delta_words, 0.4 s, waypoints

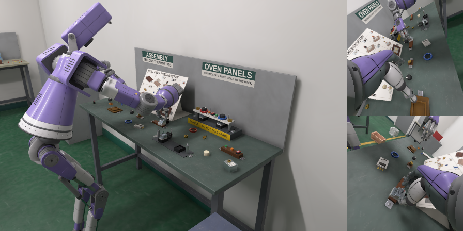R -72 630 1545, 0 100 0, -74 0 67, 38, tips 15 20 125, 24 73 126, 6 73 126, -10 41 66. L -385 540 1754, 0 100 0, -94 0 33, 96, tips 15 12 123, 21 -106 124, 4 -106 125, -13 -107 122. Base. Camera 1493, 0 37 93, 100 0 0

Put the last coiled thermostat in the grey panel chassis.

R right 1 down 21 tipaway 0 open 1t500500500i500501500m500500500r500500500 L right 0 B500500500
